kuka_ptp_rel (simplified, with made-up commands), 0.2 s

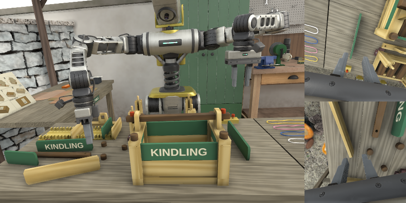R joints 96 37 -121 65 -73 62 -84, 570 -295 116, 9 4 -100, -95 -28 -9, 33. L joints 110 57 -105 107 -79 88 -130, 424 258 258, 0 0 -100, 1 -100 0, 35. Torso joints 461. Base. Camera 1173 2 433, -95 -10 -30, -9 99 -7

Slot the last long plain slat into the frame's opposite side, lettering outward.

R: PTP_REL {A1 -5.14, A2 -3.08, A3 2.64, A4 -13.14, A5 2.88, A6 0.79, A7 -11.53}
L: PTP_REL {A1 -0.02, A2 0.08, A3 -0.01, A4 -0.01, A5 -0.01, A6 -0.02, A7 -0.09}
